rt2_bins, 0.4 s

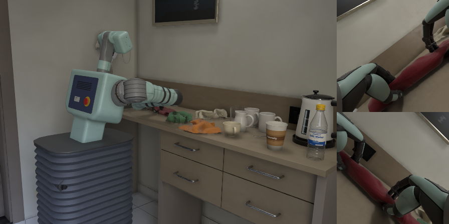R 569 103 862, 63 9 -77, 78 -10 62, 22, tips 13 21 105, 18 56 106, 3 55 107. L 595 234 861, 57 -27 -78, -78 13 -61, 10, tips 13 -25 104, 18 -47 106, 3 -49 106. Base. Camera -797 -1386 1259, 68 70 -20, 72 -70 2

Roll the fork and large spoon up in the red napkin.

0 128 128 128 128 128 128 236 129 131 127 128 124 127 128 127 128 128 128 127 128 128 128 255 128 123 128 128 133 127 128 128 128 128 128 128
